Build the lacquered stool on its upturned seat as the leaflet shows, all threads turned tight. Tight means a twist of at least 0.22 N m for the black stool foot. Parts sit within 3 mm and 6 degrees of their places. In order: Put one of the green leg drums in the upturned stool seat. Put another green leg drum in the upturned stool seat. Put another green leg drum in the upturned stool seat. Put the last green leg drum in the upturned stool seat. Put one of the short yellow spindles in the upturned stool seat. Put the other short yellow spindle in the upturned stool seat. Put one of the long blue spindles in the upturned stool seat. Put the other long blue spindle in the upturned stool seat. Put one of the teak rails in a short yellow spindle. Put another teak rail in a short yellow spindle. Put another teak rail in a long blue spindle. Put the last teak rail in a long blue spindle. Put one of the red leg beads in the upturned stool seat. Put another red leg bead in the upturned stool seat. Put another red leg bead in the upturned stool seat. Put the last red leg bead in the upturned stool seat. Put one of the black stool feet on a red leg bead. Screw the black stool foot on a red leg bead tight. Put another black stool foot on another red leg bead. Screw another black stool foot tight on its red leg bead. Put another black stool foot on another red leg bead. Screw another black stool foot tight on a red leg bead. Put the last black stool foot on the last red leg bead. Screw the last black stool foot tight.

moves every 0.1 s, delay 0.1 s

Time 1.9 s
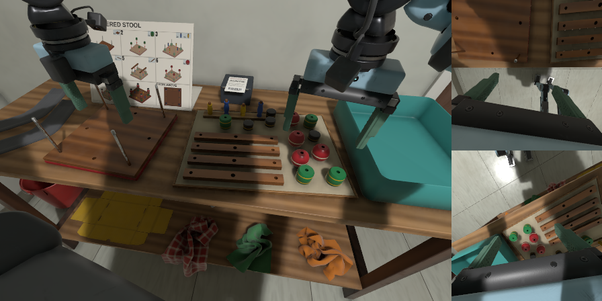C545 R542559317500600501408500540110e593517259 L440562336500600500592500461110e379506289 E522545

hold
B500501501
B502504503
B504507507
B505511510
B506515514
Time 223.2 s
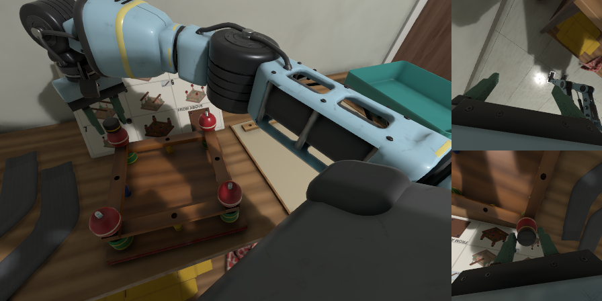C547 R433580345499600500440500420044e506535322 L365581179500600500579500562110e402558120 E461547

hold
R500500500500500500460
R500500500500500500460
R500500500500500500460
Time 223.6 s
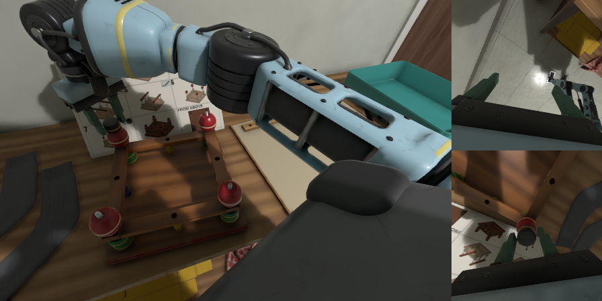C547 R433580345499600500444500417036e506535322 L365581179500600500579500562110e402558120 E461547

R500500500500500500490
R500500500500504500490
R500500500500523500490
R500500500500544500500
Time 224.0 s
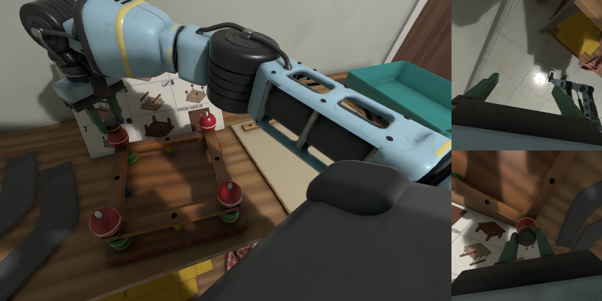C547 R433580345499600501442500419035e506535322 L365581179500600500579500562110e402558120 E461547

R500500500500553500500
R500500500500555500500
R500500500500556500500
R500500500500556500500
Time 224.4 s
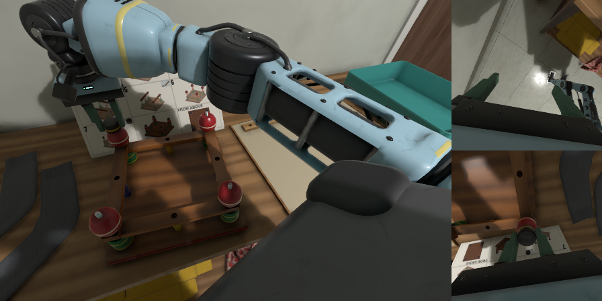C547 R433580345499600501401500488035e506535322 L365581179500600500579500562110e402558120 E461547

R500500500500556500500
R500500500500556500500
R500500500500555500500
R500500500500556500500
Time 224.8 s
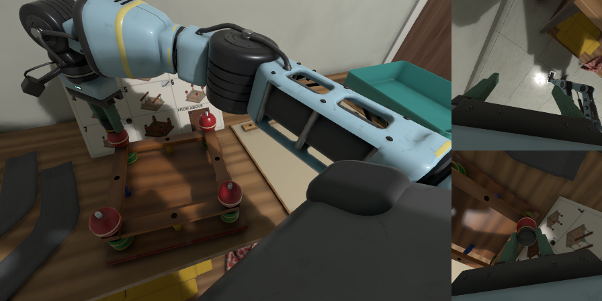C547 R433580345500600501425499566035e506535322 L365581179500600500579500562110e402558120 E461547

R500500500500556500500
R500500500500555500500
R500500500500556500500
R500500500500556500500
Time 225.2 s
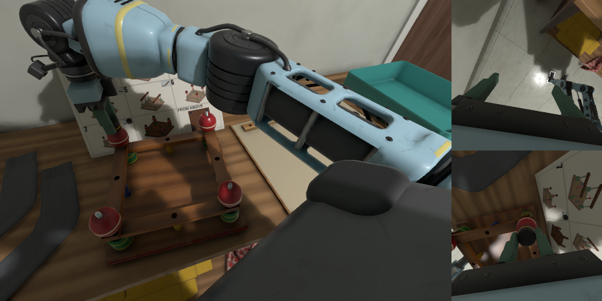C547 R433580345500600500487500599035e506536322 L365581179500600500579500562110e402558120 E461547

R500500500500555500500
R500500500500556500500
R500500500500556500500
R500499500500556500500
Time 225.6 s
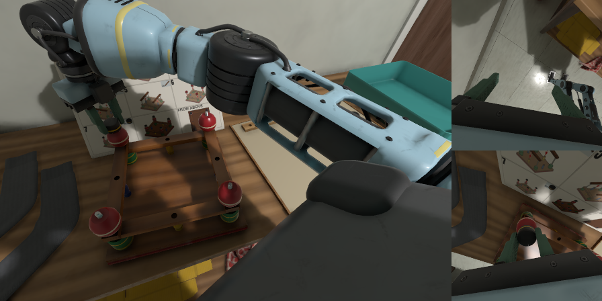C547 R433580345500600500573500569035e506536322 L365581179500600500579500562110e402558120 E461547

R500499500500556500500
R500499500500556500500
R500499500500556500500
R500500500500552500500
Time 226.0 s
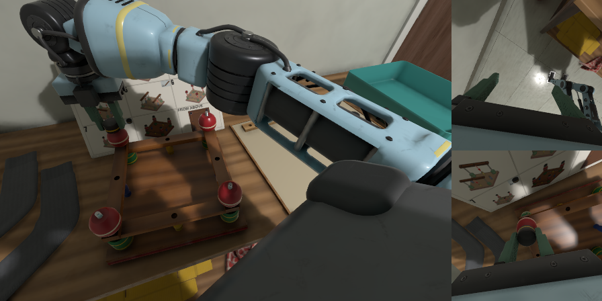C547 R433580345500600500600500493036e506536322 L365581179500600500579500562110e402558120 E461547

R500500500500532500500
R500500500500512500500
hold
hold
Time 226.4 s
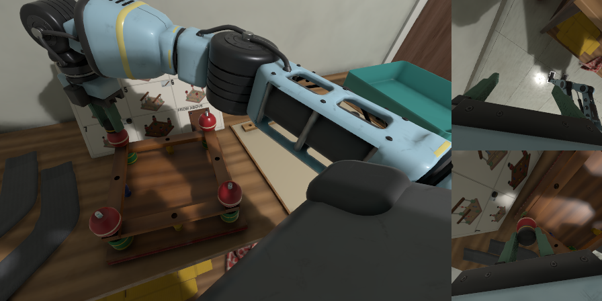C547 R433580345499600500590501457034e506536322 L365581179500600500579500562110e402558120 E461547

R500500500500501500516
hold
hold
hold
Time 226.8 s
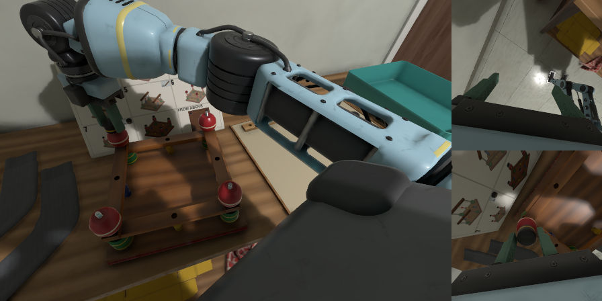C547 R433580345499600500590501456049e506536322 L365581179500600500579500562110e402558120 E461547

hold
hold
R501488501
R504476502500500500503
R516469505500497500500
